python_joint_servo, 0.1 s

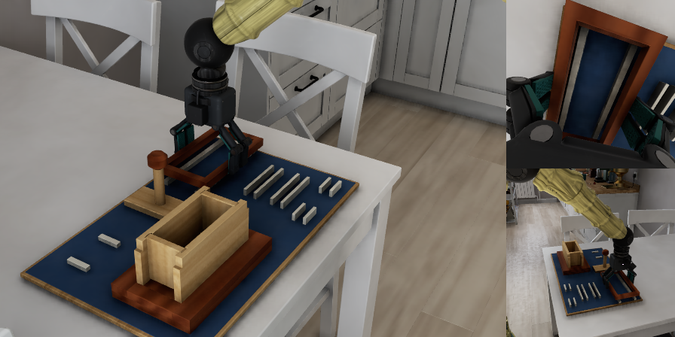R joints 137 26 13 95 -38 -49 112, 791 -336 779, 0 0 -100, -100 6 0, 109. Torso joints 436. Camera 201 622 1448, 39 -76 -52, -88 -47 2
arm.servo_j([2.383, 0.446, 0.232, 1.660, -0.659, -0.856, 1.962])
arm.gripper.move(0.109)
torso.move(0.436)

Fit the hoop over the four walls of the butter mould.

arm.servo_j([2.443, 0.444, 0.244, 1.662, -0.640, -0.916, 1.960])
arm.gripper.move(0.099)
